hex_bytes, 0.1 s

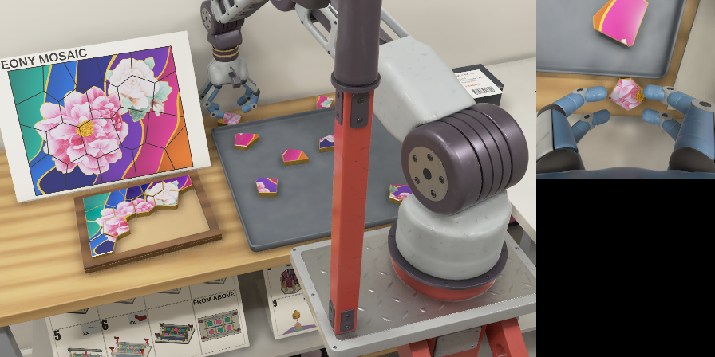R -123 868 1335, 0 100 -1, -94 0 -34, 44, tips 18 -30 130, 18 30 131, -18 30 131, -18 -30 131. Base. Camera 903, -2 63 78, 100 4 0

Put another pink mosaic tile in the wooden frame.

7F680180B8097FF7F9A66800800800800800800800800800800800800800800800
